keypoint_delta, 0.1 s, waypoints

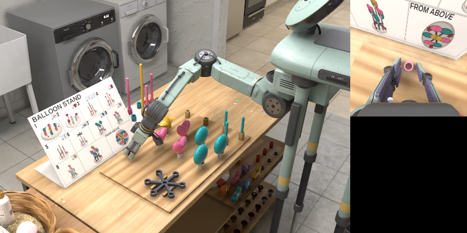R -186 1028 1342, -46 87 17, 34 0 94, 36. Base. Camera 1068, 0 54 84, 100 1 0

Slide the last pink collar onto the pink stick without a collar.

R500500500500500501500500501 B500500500
